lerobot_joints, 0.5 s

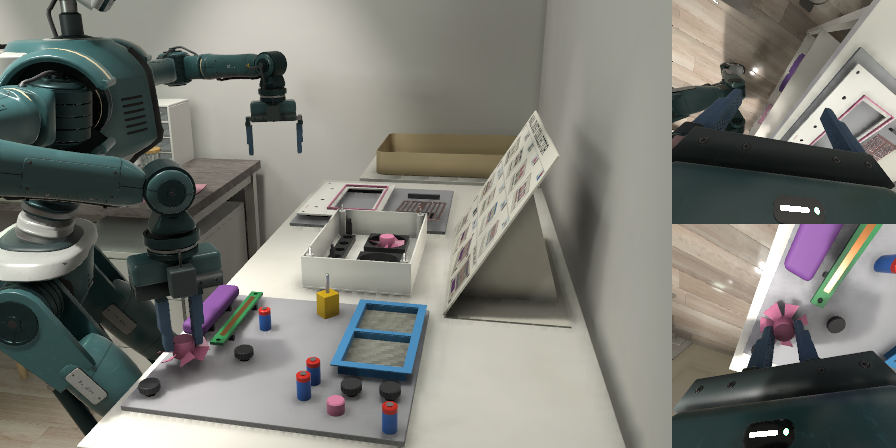R joints 82 113 -99 130 -98 76 -92, 230 -453 52, 0 0 -100, 94 34 0, 28. L joints 89 77 -86 115 -89 93 -54, 389 356 133, 0 -1 -100, 100 -3 0, 110. Torso joints 351. Base. Camera 345 -1228 462, 12 94 -32, 99 -13 -2
{"right_j1.pos": 82.2, "right_j2.pos": 112.9, "right_j3.pos": -99.0, "right_j4.pos": 129.9, "right_j5.pos": -98.2, "right_j6.pos": 75.8, "right_j7.pos": -92.3, "right_grip.pos": 26, "left_j1.pos": 88.5, "left_j2.pos": 76.9, "left_j3.pos": -85.5, "left_j4.pos": 114.9, "left_j5.pos": -88.8, "left_j6.pos": 92.5, "left_j7.pos": -53.5, "left_grip.pos": 100, "t1.pos": 351.2, "forward.pos": 0.0, "left.pos": 0.0, "turn_left.pos": 0.0}

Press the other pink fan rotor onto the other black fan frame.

{"right_j1.pos": 86.3, "right_j2.pos": 98.8, "right_j3.pos": -86.0, "right_j4.pos": 129.9, "right_j5.pos": -89.3, "right_j6.pos": 90.1, "right_j7.pos": -78.9, "right_grip.pos": 0, "left_j1.pos": 88.7, "left_j2.pos": 76.8, "left_j3.pos": -85.4, "left_j4.pos": 114.9, "left_j5.pos": -88.6, "left_j6.pos": 92.8, "left_j7.pos": -53.6, "left_grip.pos": 100, "t1.pos": 349.3, "forward.pos": -0.1, "left.pos": 0.0, "turn_left.pos": 0.0}
